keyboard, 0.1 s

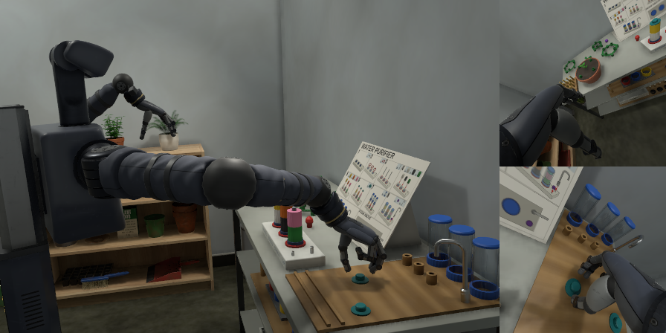R 244 457 981, 0 100 0, 100 0 -9, 42, tips 15 18 125, 24 75 125, 6 75 125, -10 40 66, -21 39 60. L -354 189 1619, 0 100 0, -93 0 -38, 96, tips 15 12 123, 21 -106 124, 4 -106 125, -13 -107 122, -28 -104 102. Base. Camera 502, -1 20 98, 100 5 0

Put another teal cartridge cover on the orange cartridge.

R> f5 x6 thumb 0 7 0 index 0 -5 0 middle 0 -5 0
